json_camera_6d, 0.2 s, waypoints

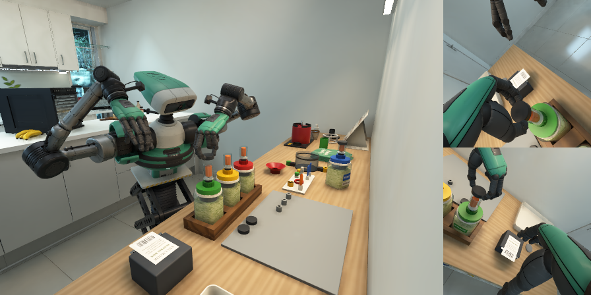R -258 -14 694, 1 97 26, 80 15 -58, 96, tips 15 -12 123, 21 106 124, 4 106 125, -13 107 122, -28 104 102. L -45 21 746, 1 96 27, 69 -20 69, 35, tips 14 -23 124, 24 -72 125, 6 -72 125, -10 -43 56, -22 -42 51. Base. Camera 491, -1 -96 -27
{"right": {"position": [-0.258, -0.014, 0.694], "rotation": [0.604, -0.213, 0.768, 0.797, 0.153, -0.584], "gripper": 0.096, "thumb": [0.015, -0.012, 0.123], "index": [0.021, 0.106, 0.124], "middle": [0.004, 0.106, 0.125], "ring": [-0.013, 0.107, 0.122], "little": [-0.028, 0.104, 0.102]}, "left": {"position": [-0.045, 0.021, 0.746], "rotation": [-0.721, -0.178, 0.670, 0.693, -0.199, 0.693], "gripper": 0.035, "thumb": [0.014, -0.023, 0.124], "index": [0.024, -0.072, 0.125], "middle": [0.006, -0.072, 0.125], "ring": [-0.010, -0.043, 0.056], "little": [-0.022, -0.042, 0.051]}, "base": [0.000, 0.000, 0.000]}

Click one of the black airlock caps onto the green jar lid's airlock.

{"right": {"position": [-0.257, -0.014, 0.694], "rotation": [0.604, -0.213, 0.768, 0.797, 0.153, -0.584], "gripper": 0.096, "thumb": [0.015, -0.012, 0.123], "index": [0.021, 0.106, 0.124], "middle": [0.004, 0.106, 0.125], "ring": [-0.013, 0.107, 0.122], "little": [-0.028, 0.104, 0.102]}, "left": {"position": [-0.047, 0.022, 0.745], "rotation": [-0.728, -0.170, 0.664, 0.686, -0.195, 0.701], "gripper": 0.020, "thumb": [0.015, -0.038, 0.120], "index": [0.023, -0.064, 0.123], "middle": [0.006, -0.065, 0.123], "ring": [-0.010, -0.043, 0.056], "little": [-0.022, -0.042, 0.051]}, "base": [0.000, 0.000, 0.000]}
